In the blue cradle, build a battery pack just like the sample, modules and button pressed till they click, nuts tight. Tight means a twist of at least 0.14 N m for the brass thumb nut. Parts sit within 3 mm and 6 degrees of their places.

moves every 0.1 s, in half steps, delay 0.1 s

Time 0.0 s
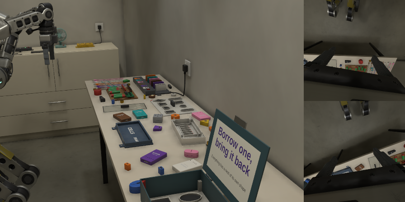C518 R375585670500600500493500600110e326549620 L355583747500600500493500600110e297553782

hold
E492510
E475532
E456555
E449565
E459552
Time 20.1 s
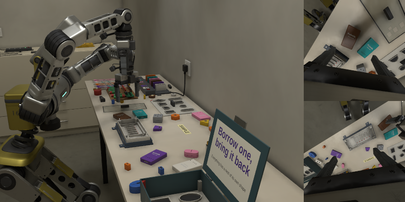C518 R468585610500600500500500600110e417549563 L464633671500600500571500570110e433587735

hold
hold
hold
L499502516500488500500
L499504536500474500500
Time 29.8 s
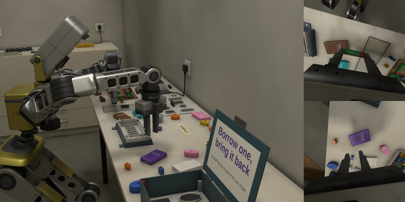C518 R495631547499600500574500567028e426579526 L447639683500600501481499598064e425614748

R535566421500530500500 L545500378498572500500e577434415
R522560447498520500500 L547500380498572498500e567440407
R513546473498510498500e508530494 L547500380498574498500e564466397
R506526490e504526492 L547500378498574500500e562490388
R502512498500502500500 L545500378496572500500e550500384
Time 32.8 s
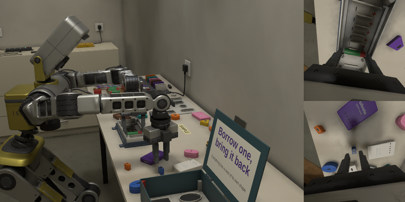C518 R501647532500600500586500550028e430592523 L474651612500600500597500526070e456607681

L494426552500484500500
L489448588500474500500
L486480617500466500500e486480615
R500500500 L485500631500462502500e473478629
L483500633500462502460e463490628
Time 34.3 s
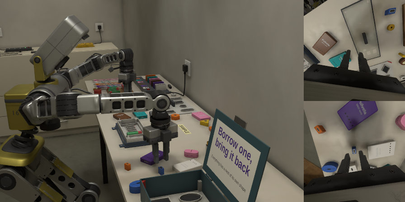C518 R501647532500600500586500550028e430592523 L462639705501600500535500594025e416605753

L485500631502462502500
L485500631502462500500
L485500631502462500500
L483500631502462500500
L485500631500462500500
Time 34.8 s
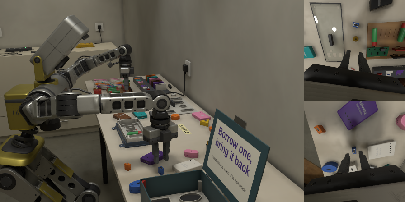C518 R501647532500600500586500550028e430592523 L458640741500600500500500600025e395610760

L485506625500464500500
L490526592502474500500
L496544554502484500500
L501538524502492500500
L502522508
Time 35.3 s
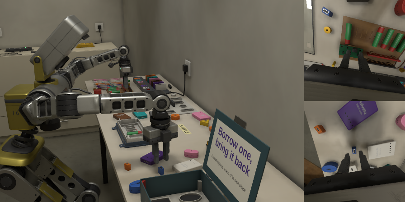C518 R501647532500600500586500550028e430592523 L455646765500600499475501597025e386612761

L500508500
hold
hold
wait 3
L502500498
hold
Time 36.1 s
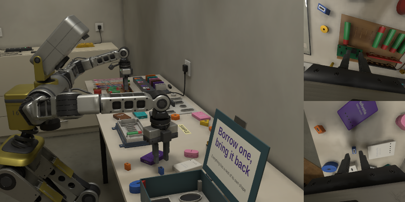C518 R501647532500600500586500550028e430592523 L455648765500600500475500597025e385612761

hold
hold
L502508500
L504518498
L504522498
L502520500
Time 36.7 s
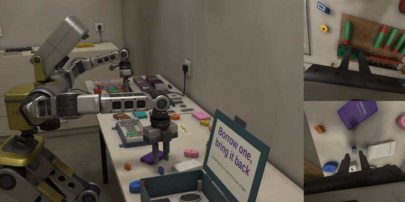C518 R501647532500600500586500550028e430592523 L455649765500600500475500597025e386612761

L500514500
L500510500
hold
hold
hold
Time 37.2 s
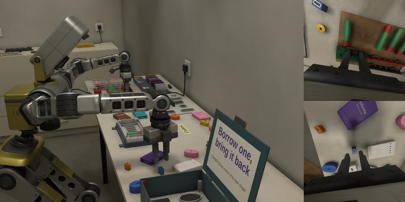C518 R501647532500600500586500550028e430592523 L456653765500600500475500597025e385613761

L500500500500500500475
hold
hold
hold
L500490500
L500472500
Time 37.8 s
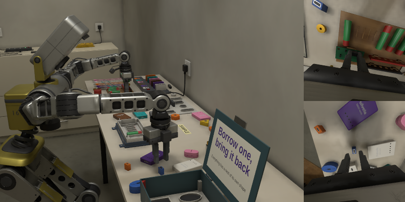C518 R501647532500600500586500550028e430592523 L456653765500600500475500597017e385613761

L503456482500504500500
L506450448500514500500
L513458413500524500500
L518480385500532500500
L519494371500538502500
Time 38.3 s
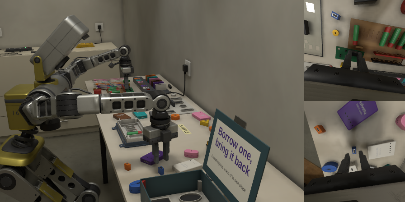C518 R501647532500600500586500550028e430592523 L457643754500600500484500599017e389612761

L519498367500538502500e554486488
L519500367498538500500e563478484
L521498367498538500500
L521500367498538500500
L521500367498536500500
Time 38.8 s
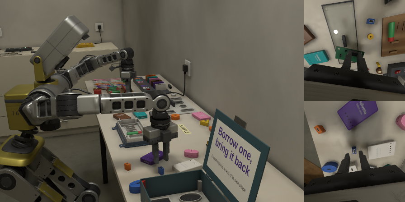C518 R501648532500600500586500550028e430592523 L462642719500600501520499598017e406608757

L519500369498536500500
L519498369498538500500e592476438
L519498367498538500500
L519498367500536500500
L521500369500536498500
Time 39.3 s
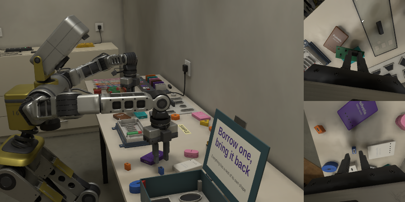C518 R501647532500600500586500550028e430592523 L468641683499600500553500585017e431602742

L521498369498538498500
L519498367498538500500e562484394
L519500367498538500500
L521498369500538498500
L521498369500538498500
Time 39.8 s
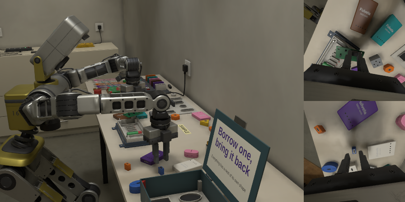C518 R501648532500600500586500550028e430592523 L473641647499600500579500562017e450599714

L521498367498536500500
L521498369498536500500e507494368
L518508387498532498500e498496384
L515522417500524498500
L510528452500514498500
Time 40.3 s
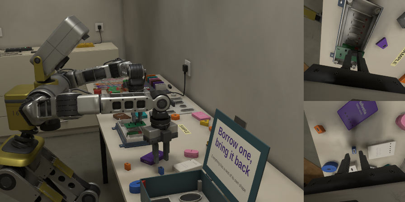C518 R501647532500600500586500550028e430592523 L478641612499600500595501532017e455598679

L505522482498506498500
L504512498
hold
hold
hold
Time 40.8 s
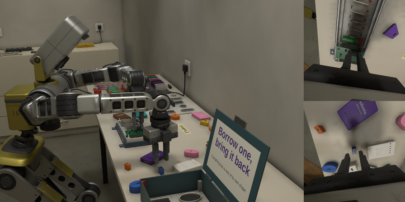C518 R501648532500600500586500550028e430592523 L479646605500600500597500526017e454601673

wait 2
L500512500
L500526502
L500530502
L500524500
L500518500
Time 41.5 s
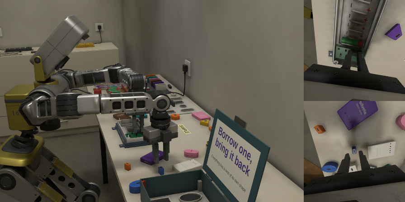C518 R501648532500600500586500550028e430592523 L479651606500600500597500526017e455603673

L500512500
hold
L500504500
hold
hold
L500500500500500500500
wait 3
L500500500500500500510
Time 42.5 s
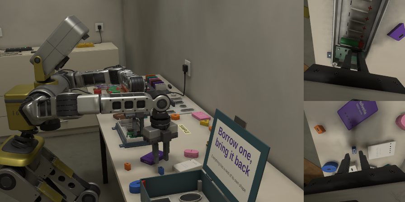C518 R501648532500600500586500550028e430592523 L479653606500600499597500526017e455604674

L500500500500500500506
hold
hold
L500494500
L500478500502500500500
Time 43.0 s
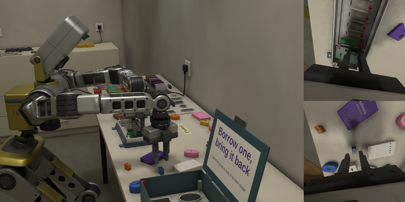C518 R501647532500600500586500550028e430592523 L479653606500600499597500526023e455604674

L497462514
L488452548
L481456587
L476476615500498502500e501490618
L473494629e491500632
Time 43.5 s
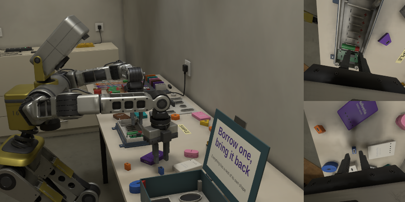C518 R501647532500600500586500550028e430592523 L477643616501600500597499526023e455600684

L469500635e479508635
L469500635500498500540e467512629
L469502635500498500540e453510626
L469502635502500502540
L469502635502500502517
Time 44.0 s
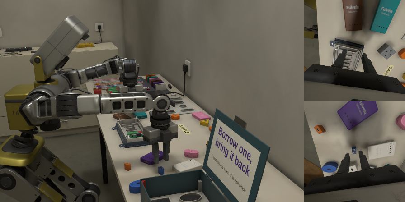C518 R501648532500600500586500550028e430592523 L468642655501600499596499527071e445602726

L469502635
L469500635
L469500635500498502500
L469502635
L469502635
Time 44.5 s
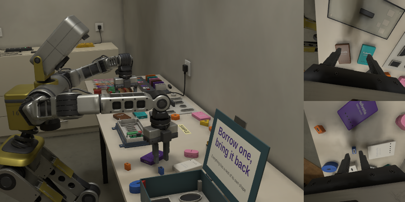C518 R501648532500600500586500550028e430592523 L461642688501600499596500528078e425607748

L469500635
L471500635
L471500635502498500500
L471500635
L471500635
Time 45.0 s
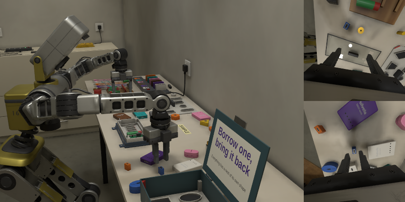C518 R501647532500600500586500550028e430592523 L452642728500600499596500529078e390612761

L473508623
L478524595
L486532561
L495526528
Re500500500 L500516506e498508500
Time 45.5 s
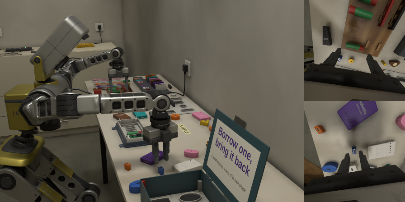C518 R501647532500600500586500550028e430592523 L446646753500600499596500529078e377612761

hold
hold
L500500500
hold
hold
L500510500500496500500
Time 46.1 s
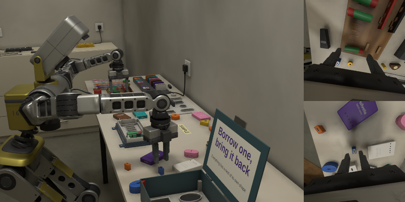C518 R501647532500600500586500550028e430592523 L446648754500600500596500529078e377613761

L498522500
L498526500
L498522500500498500500
L500516500
L500510500
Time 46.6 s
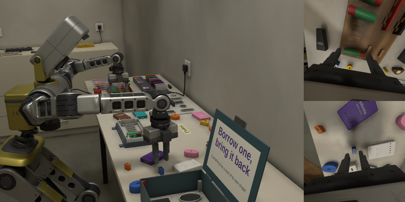C518 R501647532500600500586500550028e430592523 L446654754500600500595500532078e376613761

hold
hold
hold
L500500500500500500472
hold
hold
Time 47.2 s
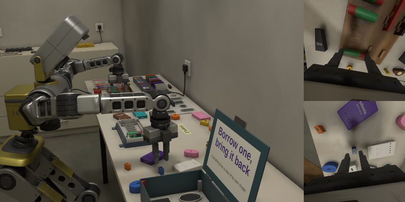C518 R501647532500600500586500550028e430592523 L446655754500600500595500532064e375613761

hold
L500490500
L500474500
L504450488
L507424466
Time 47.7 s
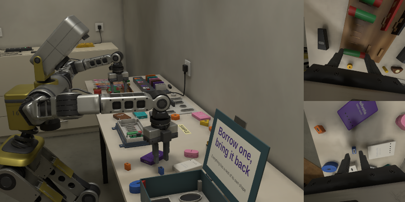C518 R501647532500600500586500550028e430592523 L446651753500600500595500532064e376613761

L514430435500502500500
L520464399
L523492377
L525500371500502500500
L527500371e589484483
